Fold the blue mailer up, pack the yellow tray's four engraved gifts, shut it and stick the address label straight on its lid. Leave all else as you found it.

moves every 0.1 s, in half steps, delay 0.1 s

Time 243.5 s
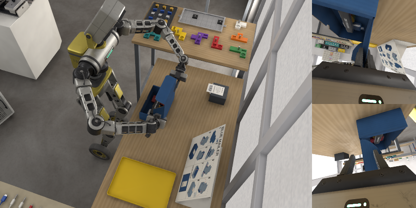C555 R515855478528564572407500536055e430805431 L535855527468553421593500463008e512806626

R508500560518500493500
R508502556514500495487
R517500547508500497500
R523500534504500498475
R522500525
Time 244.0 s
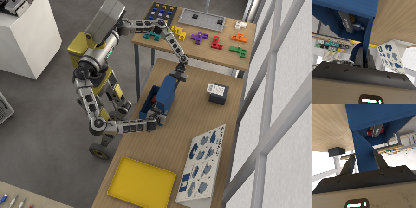C555 R518855492530553579407500536041e433810434 L535855527468553421593500463008e512806626

R519502519500500500482
R517502511
R515502507500500500490
R510502499500502500480
hold
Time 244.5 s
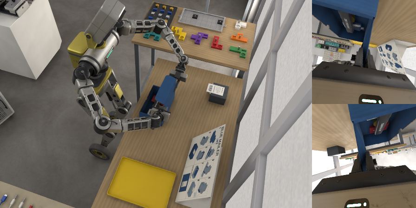C555 R522855495530553579407500536009e437811436 L535855527468553421593500463008e512806626

hold
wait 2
L502500500
R494500498 L500500506
R485498491500502500525 L497498516500498500526
R474498474 L499498538e490490529
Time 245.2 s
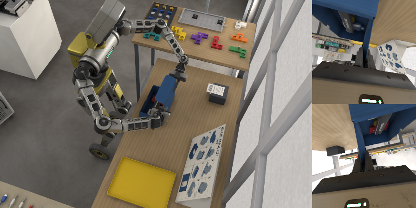C555 R521855495530553579407500536017e436810436 L534855528468553421593500463026e511806628

R467498456498502500539 L504498554502498500530e487486537
R473500436488502505500 L525500562512498495500e492478529
R484494423479500510504 L543500569522500492504e497470518
R494454444474500508500 L543494569516500493500
R498416476474502508500 L529492562506500498500
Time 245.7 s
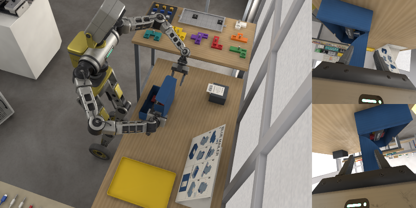C555 R515851479528564571407500537060e429802431 L541855545472562427593500464060e509800636

R500396494469502508500 L515492539
R500400500463502511500
R510416521461502513500e543422519
R518436549459502513500e563420536
R527468574457502513500
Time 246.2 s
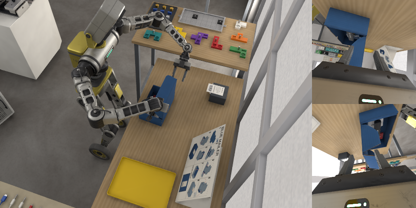C555 R517827484522587545407504538060e437782434 L543854550472562427593500464060e508800637

R532496588459502513500
R535510594469502510500 L500500500
R533512590478502506500
R520506557488500501500
R505502520496500500500
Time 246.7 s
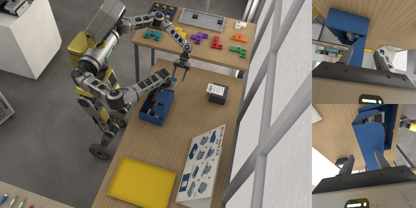C555 R525828506515597520408507538060e458773453 L543854550472562427593500464060e508800638

hold
hold
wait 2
R500500500
hold
hold
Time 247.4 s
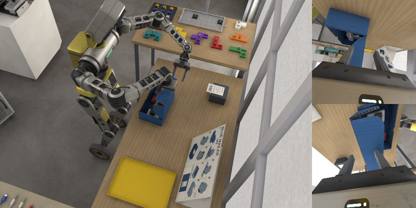C555 R525828506515597520408507538060e458773453 L543854550472562427593500464060e508800638

R502500498
hold
R500500500
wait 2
R490524505494502498500 L546502501511494483500
R481546509490504497496 L596508503524486464472
R473542512494502494500 L619512504534478443500e518456469
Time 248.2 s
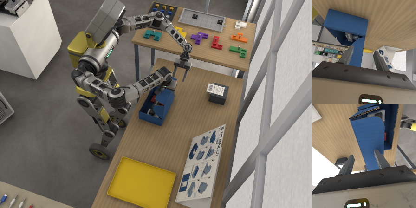C555 R524831506516597517408508538060e458774453 L550854550480568430594494467060e510797634

R467526514498502494489 L621512507543472431500
R459520517497502492500 L613506508543472429500
R457522517495502488500 L605506509539474433500
R455528517493504484500 L599516507536476439500
R451534518491506481500 L590534504534478443500
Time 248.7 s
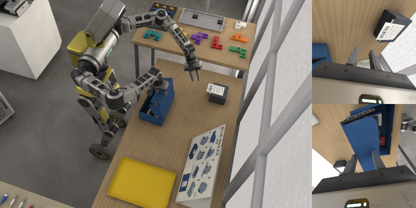C555 R514838511525596512410518540046e455772449 L580857553540583461583449478032e514784622

R449544518490506479500 L568538499527482456500
R453554515492504478500e504506506 L534520496512492477500
R459558515493504480497 Le501502488
R467560512493504482500 L500500502
R476558508493504486500
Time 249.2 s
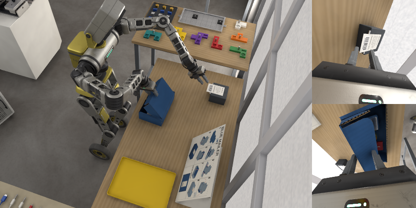C555 R501850515544590503418539541044e457775450 L592862553563574478570433476032e516785611

R484554505495504490500 L500504500
R490548503498502494500
R492544503
R488538507500500504505
R475538516505498518500
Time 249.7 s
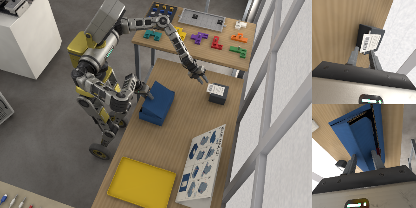C555 R497863517550587500421545542044e461785453 L592863552563574478570433476032e516785611

R468538522510494527520e504508504
R471534516514492533500
R480526507514492531500
R486522505512494527500
R490516503507496520500
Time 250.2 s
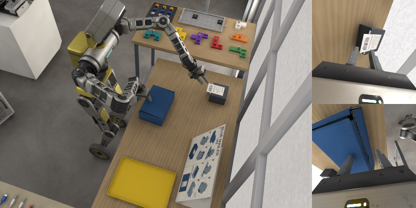C555 R490872520527596511411521540067e460786452 L592863552563574478570433476032e516785611

hold
R498486496500498502500
R495450492500496502500
R488430477498480500494
R477442454494454496500e447444456
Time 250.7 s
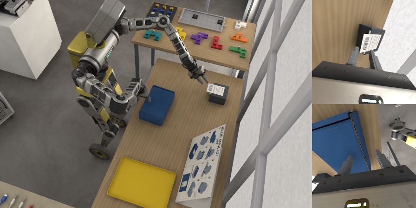C555 R489866519520597514408514536066e456781448 L592863552563574478570433476032e516785611

R467462434492436495500e432456451
R463476424492430497500
R462482422492428497500
R462486420490426495500
R460488421490426495500e407516455
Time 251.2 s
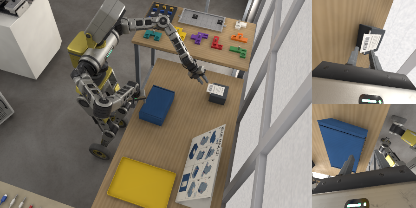C555 R479857501515597518405519476060e434774434 L592863552563574478570433476032e516785611

R458488421490428497500e403524459
R458488421490428497500e406526469
R460488419490426495500e408530479
R469492434492440497500
R483496465496470500500
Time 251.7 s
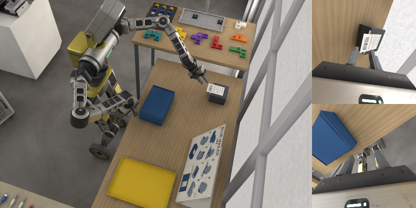C555 R468854479508598517441519421060e409781426 L592863552563574478570433476032e516785611

hold
R502500498498498500500
hold
hold
hold
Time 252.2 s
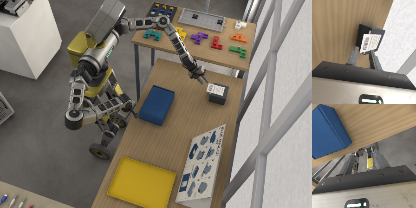C555 R467853477506598516448517416060e408781426 L592863552563574478570433476032e516785611

L522520492e503530484
Re500500500 L541540487e504562468
L541548489e503568462
L531536492e500552466
L516520495
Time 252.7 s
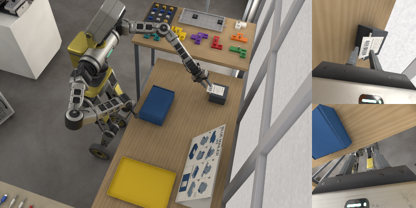C555 R467853477506598516448517416060e408781426 L600871550563575478571433476032e516798604

L506504498
L506492500
L506488498500498500490
L506486498
L508486497500500500482
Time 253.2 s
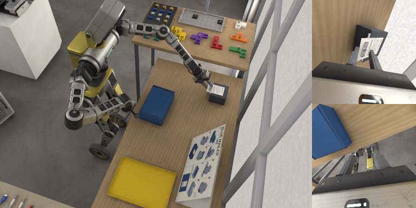C555 R467853477506598516448517416060e408781426 L601870550563575479571434477022e516798603

L512486497
L506490498
L504490498
hold
hold
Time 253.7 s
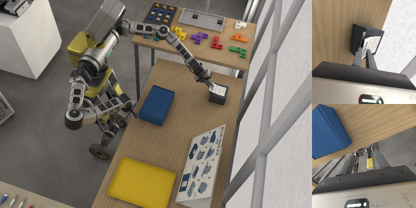C555 R467853477506598516448517416060e408781426 L603867549563575479571433476013e516797602

L500500500500500500487
hold
hold
hold
L494502500
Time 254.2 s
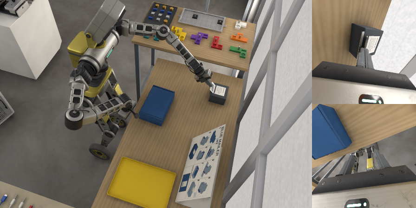C555 R467853477506598516448517416060e408781426 L603867549564574478570433477000e516797602

L490490503
L484476505
L486456507
L488450505500500500500
L494466502
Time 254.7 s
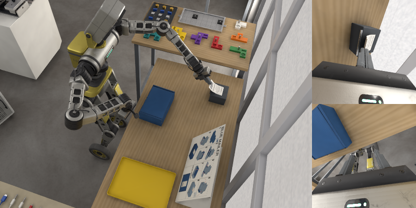C555 R467853477506598516448517416060e408781426 L600859550563574479570433476000e517791608

L498488500
hold
hold
L481464493
L459432483
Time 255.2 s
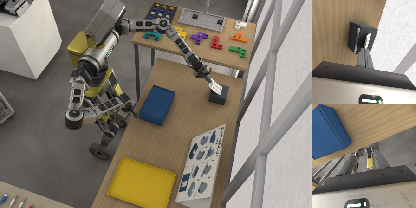C555 R467853477506598516448517416060e408781426 L598855550563574479571433476000e516788610

L432440473500500502500
L409470464502502504500
L401486459502502504500e494464504
L399490459502502506500
L397492459502502506500
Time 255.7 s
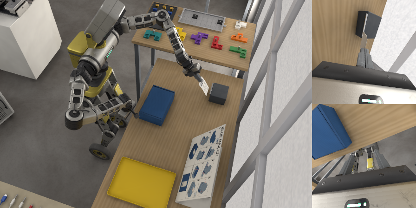C555 R467853477506598516448517416060e408781426 L575845540561576479572435475000e515776614

L397492457502502506500
L397494457502502506500
L397492457502502506500
L397492457e497478462
L397492459502502506500
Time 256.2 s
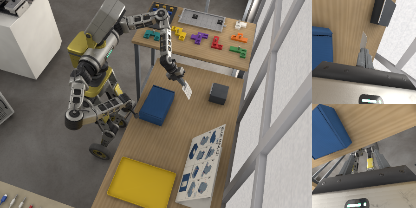C555 R467853477506598516448517416060e408781426 L547843529557579479574439473000e514772607

L399492459502502506500
L399492459502502506500
L397494459502502506500
L401496459
L411512460500502504500e487498431
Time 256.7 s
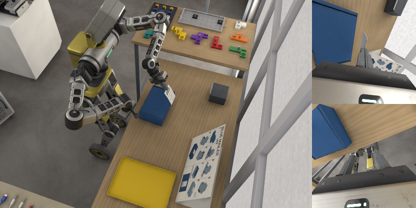C555 R467853477506598516448517416060e408781426 L519841518553582480576443470000e512768592

L425526463
L456522479
hold
R500500502
hold
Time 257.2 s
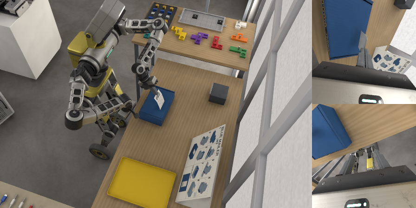C555 R467853477506598516448517416060e408781426 L509844513552583479577444470000e511770583

hold
hold
L502506500
L502512500
L500516498
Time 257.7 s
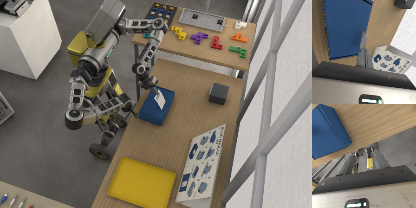C555 R467853477506598516448517416060e408781426 L509846513552583479577444470000e511771583

L498518500
L492518503
L484518507
L479522510
L477526510
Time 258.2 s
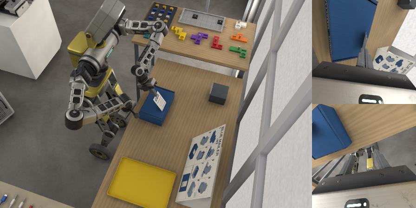C555 R467853477506598516448517416060e408781426 L506851514552583479577444470000e511774581

L476530508
L480536507
L484538507
L486536505
L486530505
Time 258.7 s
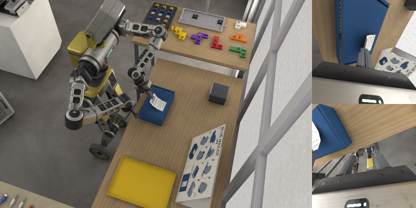C555 R467853477506598516448517416060e408781426 L501860516552583479577444470000e511780577

L490524503
L494520502
L496516502
L498510500
L498506500500500502534
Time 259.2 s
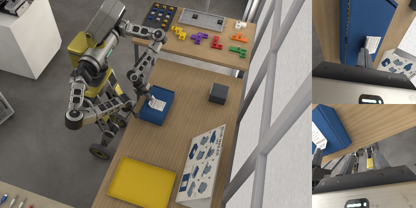C555 R467853477506598516448517416060e408781426 L500865516552583479577444470000e511783575

hold
hold
L500498500
L502500500502500504500
L504506500512500521500
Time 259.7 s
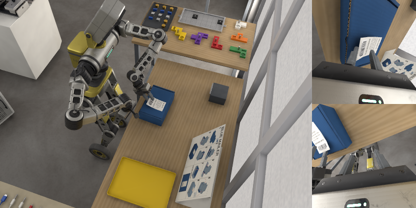C555 R467853477506598516448517416060e408781426 L499866517551584480578445469034e511783576

L504510500519500543500
L506514500522500557500
L504518498522500561500
L500522498520500559500
L496524498520500553500
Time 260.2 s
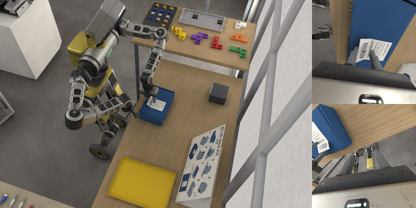C555 R467853477506598516448517416060e408781426 L500870516505600498593495463034e514789582

L498514500512500533500
L498504500
L496502502
L492502505500500500508
L490500505
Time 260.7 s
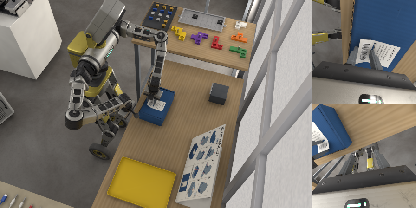C555 R467853477506598516448517416060e408781426 L500872516490599503593510464034e514793582

L490500505500500500516
hold
L498500500
L500490500500500498500
L502480500
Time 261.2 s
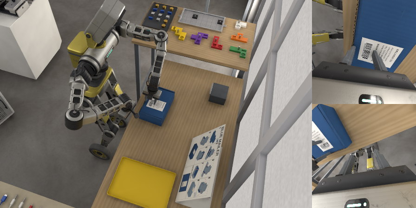C555 R467854477506598516448517416060e408781426 L498871517491600503593510464050e514792582

L502482500500500498500
hold
hold
hold
L526494498498500494500
L550490496495500488478
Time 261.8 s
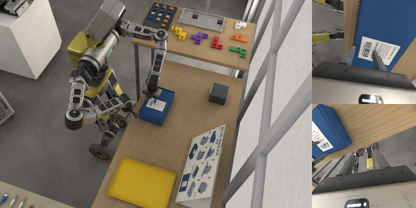C555 R467853477506598516448517416060e408781426 L499868517492600503593508463050e514790583

L554498498495500488500
L544512499495500488500
L524524500
L508530499
L500520500
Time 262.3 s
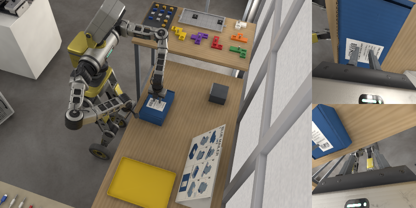C555 R467853477506598516448517416060e408781426 L510871517501600499593499463028e514791584

L500504500
L500488500
L498478496e498482496
L490480475
L481494455
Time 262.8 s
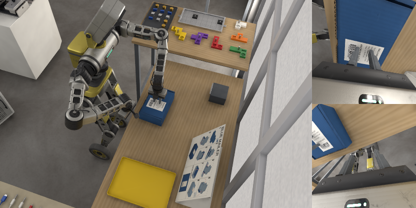C555 R467854477506598516448517416060e408781426 L510869516501600499593498463028e514789582

L485512465
L495526488
L502520500
L500504500
L500488500
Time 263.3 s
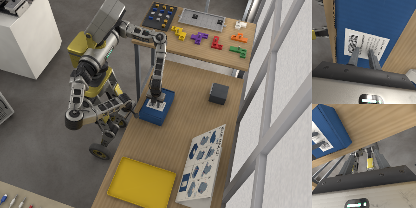C555 R467853477506598516448517416060e408781426 L507872510501600499593499463028e512792578

L500478500
L500480498
L500492498500500500540
L500498498500500500540
L498500498500500500540
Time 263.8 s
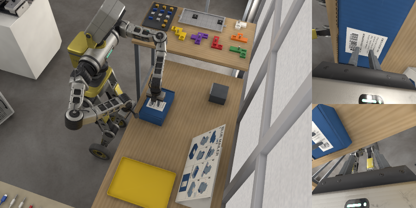C555 R467853477506598516448517416060e408781426 L507869510501600499593498463028e512790578

L498500500500500500540
L500500500500500500540
hold
hold
hold
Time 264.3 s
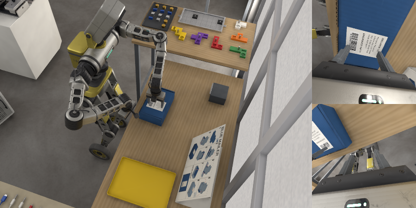C555 R467853477506598516448517416060e408781426 L507869509501600499593498464080e512790578

L500502500
L500514500
L500526500
L500520500
L500504500
L500490500
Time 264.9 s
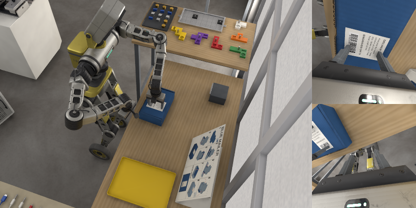C555 R467853477506598516448517416060e408781426 L507872509502600499593498463080e512792577

L502478504
L512480529
L520494551
L517512539
L505524514
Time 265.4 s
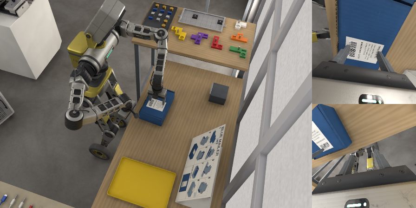C555 R467853477506598516448517416060e408781426 L510870517501600499593498464080e514790585

L498520500
L500506500
L500490500
L500478500
L500480500
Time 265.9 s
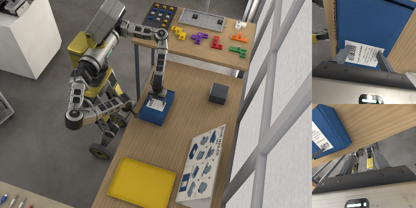C555 R467854477506598516448517416060e408781426 L510870517501600499593498463080e514790585

hold
hold
hold
L497468514
L492438533500500500510
L488436555
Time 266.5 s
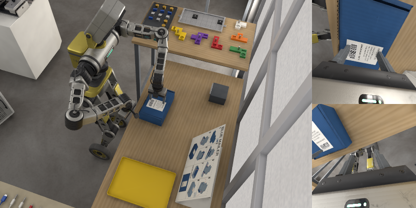C555 R467854477506598516448517416060e408781426 L510864519501600499593498464080e515785589

L483454571e505458568
L482462580
L480464582
L480466584
L483468577
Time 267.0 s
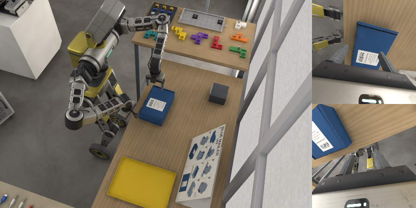C555 R467853477506598516448517416060e408781426 L505852539502600499593498463090e515776610

L489480547
L495494516
hold
hold
hold
